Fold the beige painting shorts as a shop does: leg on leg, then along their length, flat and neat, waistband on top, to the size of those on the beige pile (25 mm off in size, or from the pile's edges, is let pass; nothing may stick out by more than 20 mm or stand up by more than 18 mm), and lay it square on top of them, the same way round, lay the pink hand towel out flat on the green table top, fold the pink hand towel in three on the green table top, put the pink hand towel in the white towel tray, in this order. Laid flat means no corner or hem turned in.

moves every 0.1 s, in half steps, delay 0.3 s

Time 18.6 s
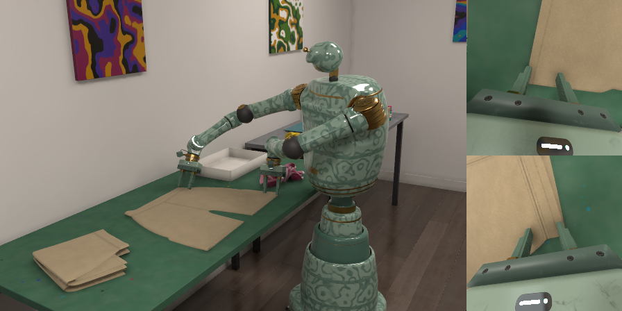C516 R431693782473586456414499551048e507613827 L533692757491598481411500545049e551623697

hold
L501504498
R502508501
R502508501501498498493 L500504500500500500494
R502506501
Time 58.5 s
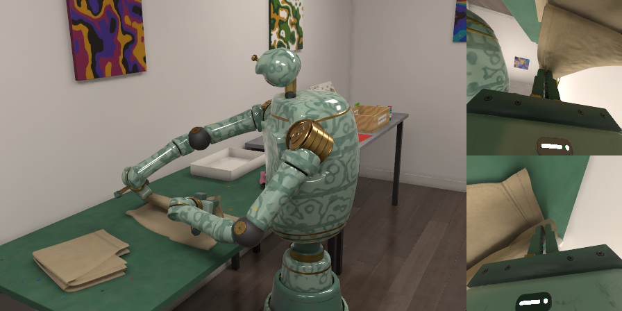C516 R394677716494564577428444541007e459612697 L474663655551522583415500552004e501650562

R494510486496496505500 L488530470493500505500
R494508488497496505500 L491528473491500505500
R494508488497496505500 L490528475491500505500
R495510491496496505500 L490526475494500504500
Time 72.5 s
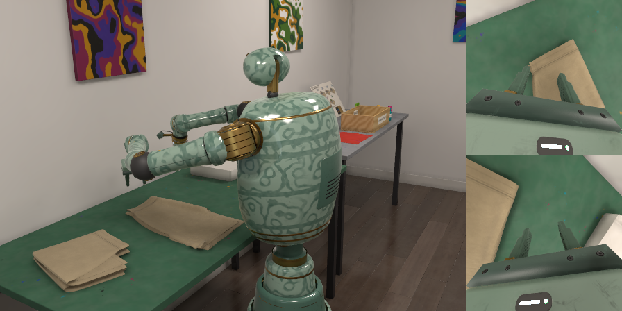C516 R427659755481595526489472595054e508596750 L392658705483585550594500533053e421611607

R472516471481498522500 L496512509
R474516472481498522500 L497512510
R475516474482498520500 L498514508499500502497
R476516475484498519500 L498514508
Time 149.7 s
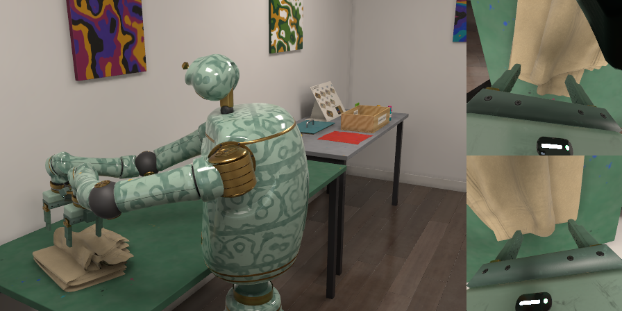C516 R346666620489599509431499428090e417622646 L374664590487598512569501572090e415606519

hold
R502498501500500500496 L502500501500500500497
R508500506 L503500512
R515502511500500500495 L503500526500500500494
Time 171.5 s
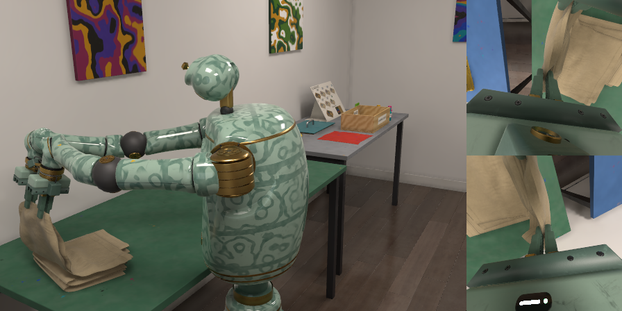C516 R328643600474596494432478430005e410600628 L347642580472596497567522571007e415594532

R534508532513500486500 L534510530512500488500
R535510533513500486500 L537510533513500486500
R535514533513500486500 L535514533511500485500
R535518533514500485500 L534516532513500486500
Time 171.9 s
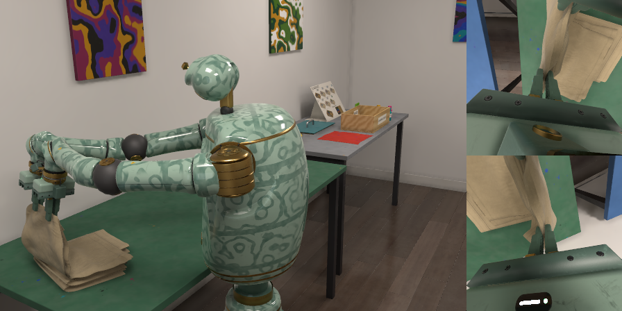C516 R333647605482598502431489428005e410602630 L352645585480598505568511572007e415595531

R535520533514500485500 L534520530513500486500
R534522532513502486500 L534524530513500486500
R534526532513502486500 L534524532513500486500
R532526531514500485500 L534526530513500486500
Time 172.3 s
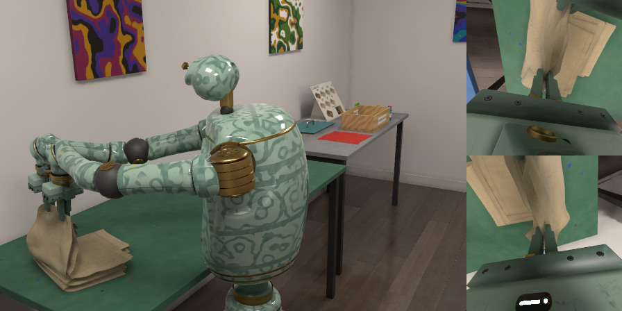C516 R341650612492599512431503428005e411607633 L360648593490598514569497573007e415598532

R529526527513500486500 L530526525513500486500
R528526525513500486500 L526526524513500486500
R526528524512500488500 L526528524511502487500
R524528520511500490500 L524526520510502489500
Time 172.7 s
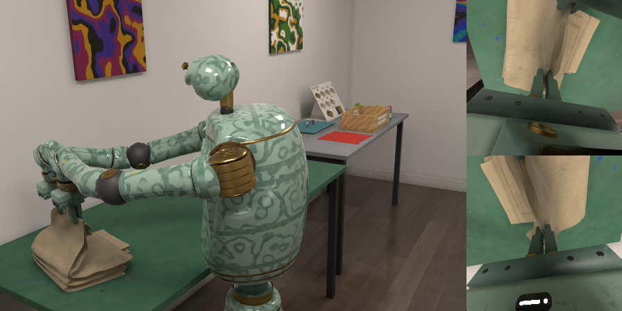C516 R348656619503598521432517429005e412611636 L367654599500597524568482572007e416604533

R520526518511500490500 L521526517510500489500
R519526516510500489500 L519526516509500491500
R515524514509500491500 L518524513509500491500
R514522513508500493500 L515522514509500491500
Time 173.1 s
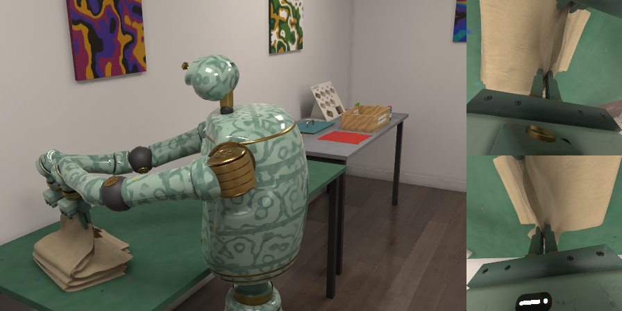C516 R353662624511595530434530431005e413615636 L372660605509594532566470569007e418608535

R513520511508500493500 L513522511508500493500
R511520510507500495500 L512520508507500495500
R509518509504500495500 L510518507
R508516506504500497500 L508516506502500496500
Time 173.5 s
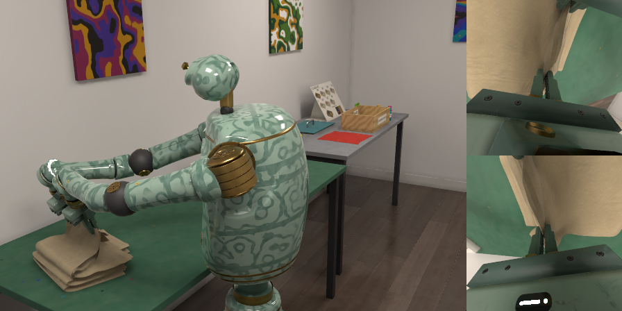C516 R357668628518591536436539434005e414617635 L376666608516591539563460567007e420612537

R508516506504500497500 L508514506
R506514505 L509514504503500499500
R505514504 L507514503503500499500
R505512504503500499500 L504514502
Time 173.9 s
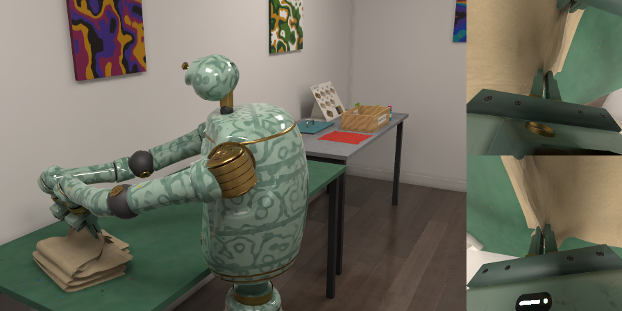C516 R359672629522589539438544435005e414618634 L378670610519589542562456565007e421615538

R505506504 L504508502501500498500
hold
hold
hold
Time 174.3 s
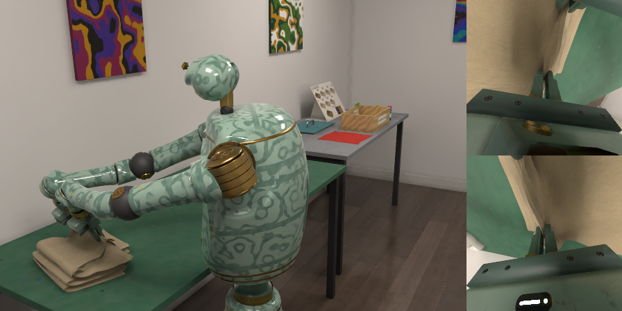C516 R360676630523588541438545436005e415619633 L379674611520588543561455565007e422616539

hold
R501512503499498502500 L502510501499500502500
R503522504496498503500 L502520501496500503500
R503524504496500505500 L504522502496502505500
R501518503495500506500 L504518502494502508500
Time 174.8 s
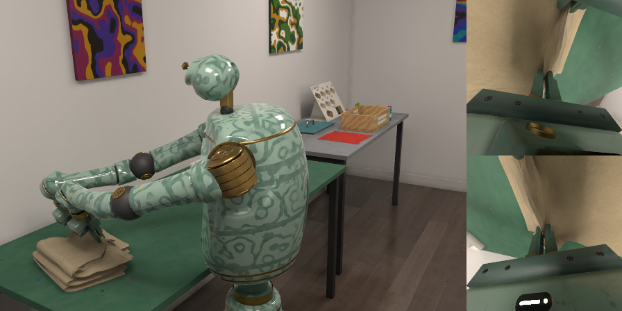C516 R360676631523588541438546436005e415619633 L379674611520588543561454565007e422616540

R502514501491500509500 L502514501490500511500
R502512501487500514500 L501512498487500514500
R503510504486500515500 L502508501484500515500
R502510501483500516500 L500508500483500516500
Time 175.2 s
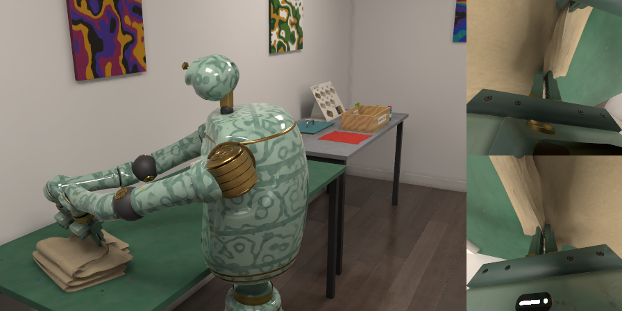C516 R360681631520590538437541434005e416623637 L379679611517590540563459566007e423618541

R502512501482500518500 L501508498482500518500
R502512501482500518500 L499508497482500518500e497492501
R502512501484500515500 L501508498483500516500
R502514501485500513500 L501508498485500513500
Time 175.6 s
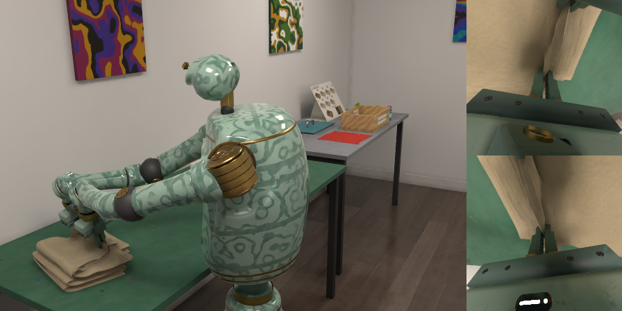C516 R360682631509596528434527430005e420629647 L380681612506595530567473570007e424618541

R502514501488500512500 L501506498486500511500
R502514501490500511500 L501506498489500510500
R502514501491500509500 L501504498491500509500
R501514503492500507500 L501504498493500505500
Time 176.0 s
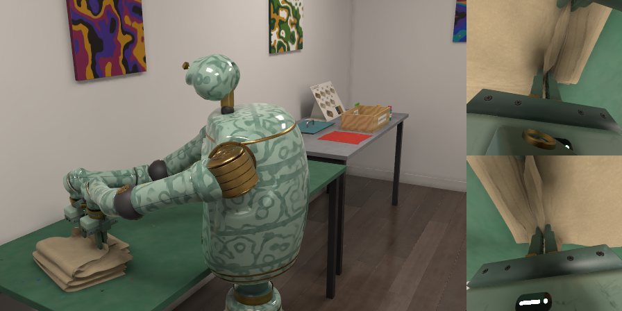C516 R360683631497599517431510428005e426633656 L380682612494598519569490572007e423617542

L500504500495500502500
hold
hold
R500512500
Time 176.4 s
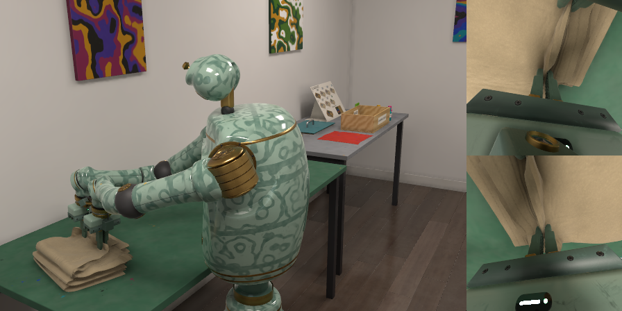C516 R361683631490599510431500428005e429635660 L380682611487598513569500572007e424616543

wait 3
R499510502
R499506502
R500504500
R500504500500500500510 L501504498498500499506
R501504503500500500508
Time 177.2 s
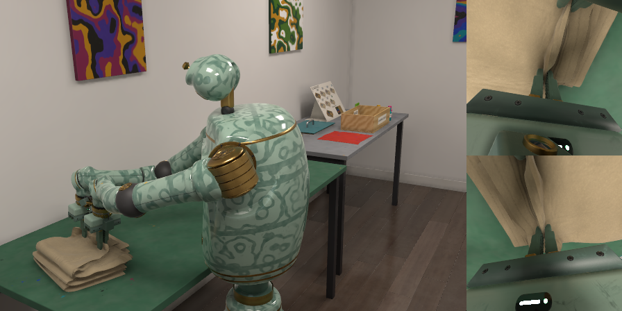C516 R361683631489599509431499428005e429635660 L380682612487598512569501572006e424616544

R505504504500500500505 L504502502501500498511
R506504505 L506502505
R506504505500500500507 L508502506500500500507
R506502505 L508502506
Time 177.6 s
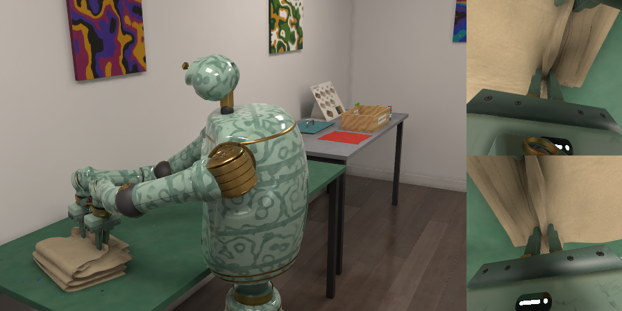C516 R361683632490599510431500428014e429635661 L380683612487598511569501572013e424616544

R506502505498500499507 L506502505500500500507
R508504506 L508502506
R508504506500500500507 L508502506501500498507
R508504506 L508502506
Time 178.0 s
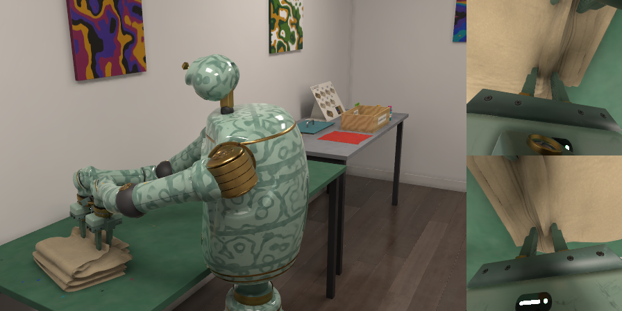C516 R362683633489599510431500428027e430636662 L381683613487598512569501572027e424616544

R506504505501500498506 L506502505498500499507
R506506505 L508502506
R506506505501500498507 L508502506500500500507
R508506506 L508502506
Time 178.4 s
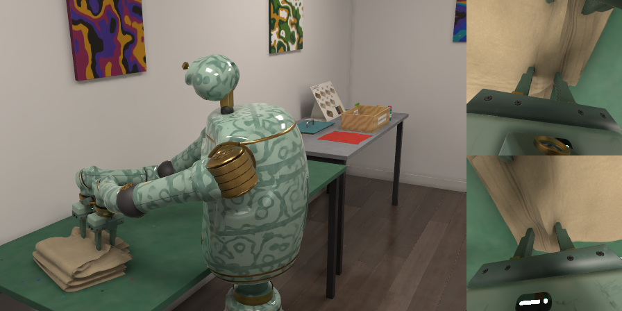C516 R363683634489599509431499428042e432636664 L382683614487598512569500572041e425617545

R508502506 L506502505
L506502505
R505504503
hold
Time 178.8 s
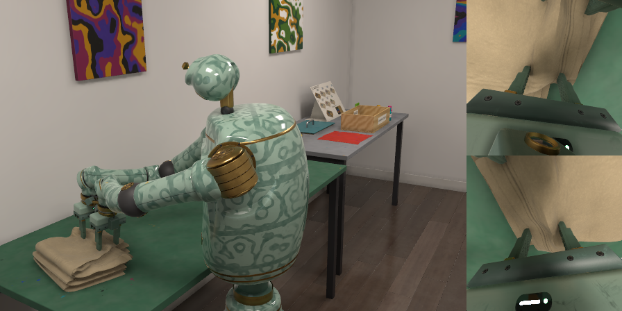C516 R364684635489599509431499427055e432636665 L383683615487598511569501572055e425617546

hold
hold
R502496501496500503500
R502492501496500505500
R502488501495500506500
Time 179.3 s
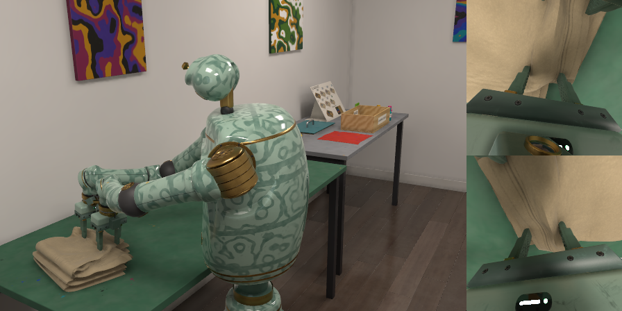C516 R365683636489599509431499428055e433637666 L384683615487598511569501572055e425617546

R499484502491502509500
R498480499488502512500
R497480496487500514500
R488484497486500515500
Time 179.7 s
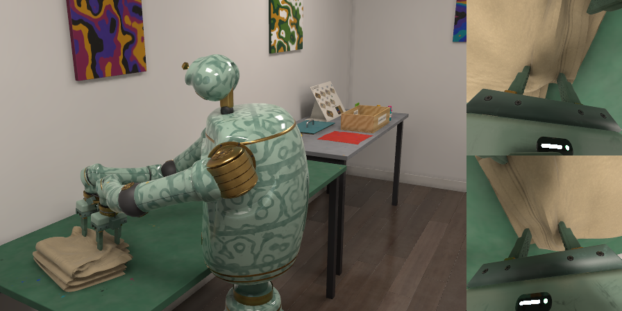C516 R365682636486599506431494428055e435637668 L384683616487599511569502572055e425617546

R479488492483500516500
R473490492483500516500
R473494492487500514500
R479504497491500509500
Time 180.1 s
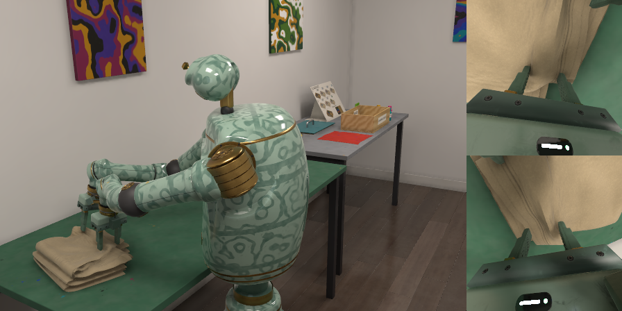C516 R363678635476597496432480429055e438638672 L384683615487599511569501572055e425617546

R489514499
R496522500499500502500
R498526499
R500516500
